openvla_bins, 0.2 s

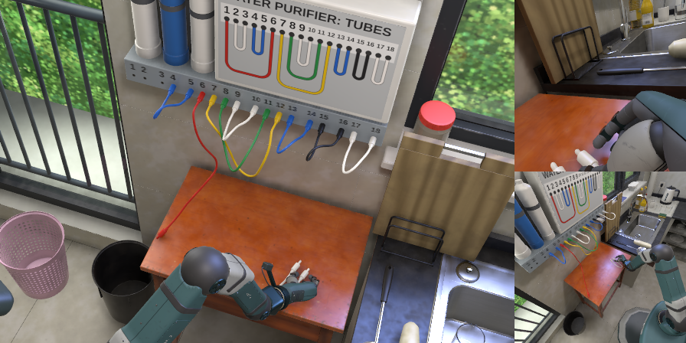R 130 296 1862, 9 -24 97, 98 19 -5, 14, tips 15 26 125, 15 67 125, 7 43 75. Base. Camera 1649, 4 -63 -78

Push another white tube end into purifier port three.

128 129 134 128 127 127 39 128 128 128 128 128 128 128 128 128 128 128 128
